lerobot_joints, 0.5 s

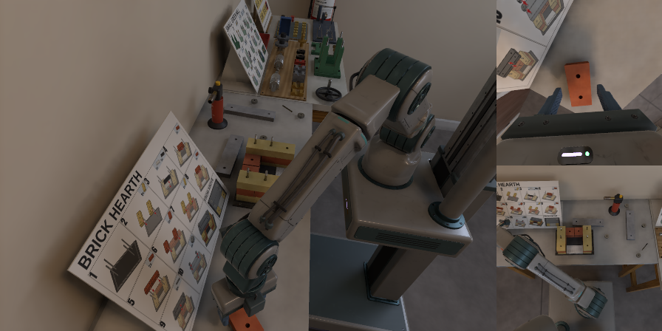R joints -57 47 -4 79 3 55 103, 416 495 52, 1 -1 -100, -77 -64 0, 68. Torso joints 513. Base. Camera 397 753 683, 8 -73 -68, -98 -17 6
{"j1.pos": -57.1, "j2.pos": 46.7, "j3.pos": -4.2, "j4.pos": 78.6, "j5.pos": 3.0, "j6.pos": 54.7, "j7.pos": 102.6, "grip.pos": 61, "t1.pos": 513.4, "forward.pos": 0.0, "left.pos": 0.0, "turn_left.pos": 0.0}

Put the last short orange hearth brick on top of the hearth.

{"j1.pos": -56.9, "j2.pos": 49.5, "j3.pos": -3.8, "j4.pos": 79.3, "j5.pos": 2.9, "j6.pos": 51.2, "j7.pos": 101.3, "grip.pos": 61, "t1.pos": 513.4, "forward.pos": 0.0, "left.pos": 0.0, "turn_left.pos": 0.0}
